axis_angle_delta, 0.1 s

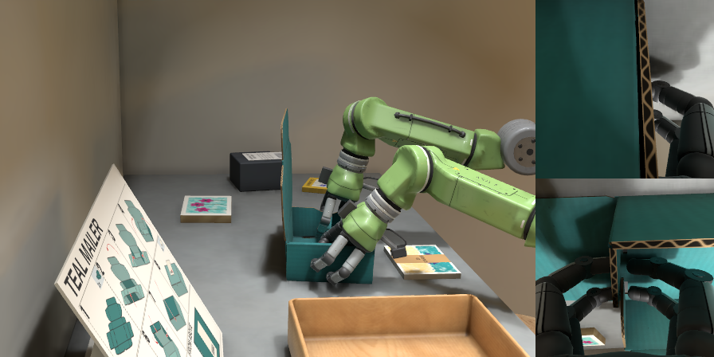R 538 -139 11, 27 4 -96, -14 99 0, 10, tips 20 -16 129, 18 10 128, -18 11 131, -18 -13 132. L 522 83 18, 64 9 -77, -14 99 0, 5, tips 18 12 128, 18 -9 127, -18 -10 127, -18 12 128. Base. Camera 353 1311 517, 20 -94 -26, -98 -21 2

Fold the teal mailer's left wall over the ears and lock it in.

right position: -0.2 -0.4 4.1; rotation: 0.19 0.98 0.04 6.0; gripper: 4.2; thumb: -0.1 -1.6 0.2; index: 0.0 1.7 0.2; middle: 0.0 1.7 -0.1; ring: 0.0 -1.4 -0.2
left position: -0.1 0.0 0.0; rotation: 0.73 -0.68 0.02 0.2; gripper: 0.0; thumb: 0.0 -0.6 -0.4; index: 0.0 0.9 -0.6; middle: 0.0 1.1 -0.7; ring: 0.0 -1.3 -0.8
base: 0.0 0.0 0.0
